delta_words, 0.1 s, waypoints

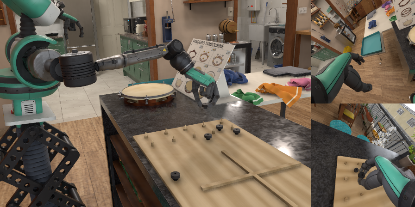R 155 333 1023, 1 100 0, 98 -1 -22, 17, tips 15 31 124, 23 63 125, 6 63 125, -10 41 57, -21 40 52. L -466 125 1738, 3 100 1, -71 3 -70, 75, tips 15 -2 124, 24 -92 125, 7 -92 125, -10 -40 66, -21 -39 60. Base. Camera 444, -2 30 95, 100 6 0

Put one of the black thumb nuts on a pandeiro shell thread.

R left 42 away 86 ccw 16 close 14t501510497i499496499m500494498r500500500l500500500 L right 0 close 1t500500500i500501500m500501501r500500500l500500499 B500501500
